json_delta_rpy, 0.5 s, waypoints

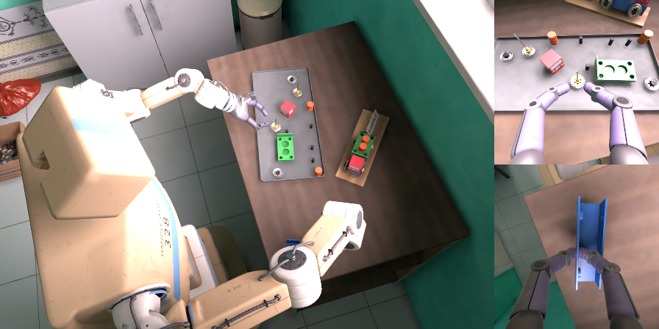R 438 -176 51, -25 11 -96, 44 90 -1, 0, tips 0 -6 145, 0 7 146. L 482 291 72, 66 -20 -72, -29 -96 0, 22, tips 0 19 146, 0 -19 146. Base. Camera 222 -399 1257, 11 42 -90, 93 -37 -6

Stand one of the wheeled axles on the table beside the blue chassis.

{"right": {"position": {"x": 0.1, "y": -0.1, "z": 0.4}, "thumb": {"thumb_x": 0.0, "thumb_y": 21.8, "thumb_z": -13.0}, "index": {"index_x": 0.0, "index_y": -31.3, "index_z": -20.2}}, "left": {"position": {"x": 28.9, "y": -9.7, "z": -41.9}, "rotation": {"roll": 0.1, "pitch": 0.0, "yaw": 0.0}, "grip": 0.09, "thumb": {"thumb_x": 0.0, "thumb_y": -5.0, "thumb_z": 0.0}, "index": {"index_x": 0.0, "index_y": 5.0, "index_z": 0.0}}}
